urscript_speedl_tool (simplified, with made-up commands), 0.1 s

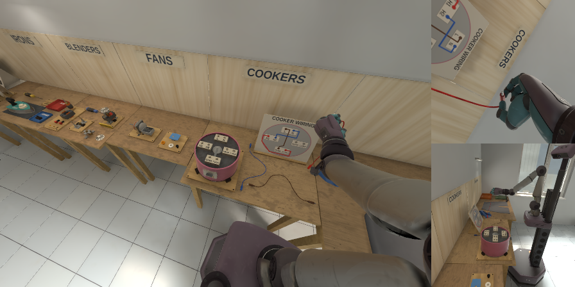R 455 376 394, 86 8 50, -50 -6 86, 1, tips 17 35 106, 19 56 108, 7 45 63, -10 43 56, -22 41 51. Base. Camera 795, 0 78 62, 100 0 0

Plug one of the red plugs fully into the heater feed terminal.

speedl(in_tool([0.000, 0.000, 0.000, 0.00, 0.00, 0.00]), a=5)
rq_move(255)
set_thumb([0.000, 0.000, 0.000])
set_index([0.000, 0.000, 0.000])
set_middle([0.000, 0.000, 0.000])
set_ring([0.000, 0.000, 0.000])
set_little([0.000, 0.000, 0.000])
set_base([0.000, 0.000, 0.00])
